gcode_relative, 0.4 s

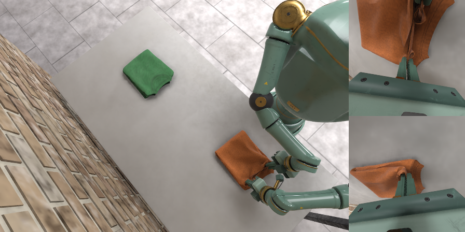R 385 122 843, 27 -27 -92, 11 96 -25, 3. L 510 112 840, 0 -47 -88, 9 88 -47, 5. Base. Camera 728 -50 1979, -15 -26 -95, -74 67 -6

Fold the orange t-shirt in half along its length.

T1 G91 G1 X-0.3 Y3.6 Z-2.4 A1.5 B0.3 C0.5 S0.0
T2 G91 G1 X0.9 Y2.8 Z-1.8 A-1.8 B0.0 C0.0 S6.3
